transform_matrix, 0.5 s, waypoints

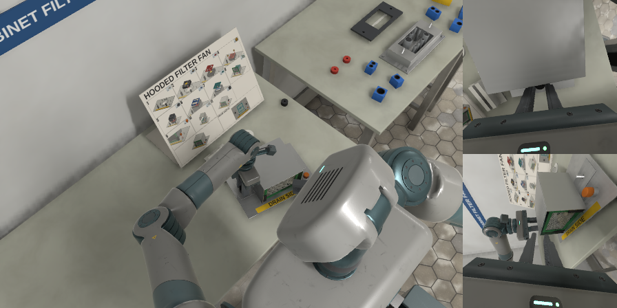R 298 -313 121, 84 51 -19, -26 7 -96, 21. L 443 -233 26, 0 0 -100, -94 35 0, 25. Camera 16 247 1273, 37 -37 -85, -72 -70 -1
right matrix: 0.477 -0.256 0.841 0.298 -0.858 0.072 0.508 -0.313 -0.191 -0.964 -0.186 0.121; gripper: 0.021
left matrix: -0.346 -0.938 -0.002 0.443 -0.938 0.346 -0.003 -0.233 0.004 0.001 -1.000 0.026; gripper: 0.025

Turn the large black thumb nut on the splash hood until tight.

right matrix: 0.477 -0.256 0.841 0.298 -0.858 0.072 0.508 -0.313 -0.190 -0.964 -0.185 0.121
left matrix: -0.594 -0.805 -0.002 0.443 -0.805 0.594 -0.002 -0.233 0.003 0.001 -1.000 0.026; gripper: 0.035
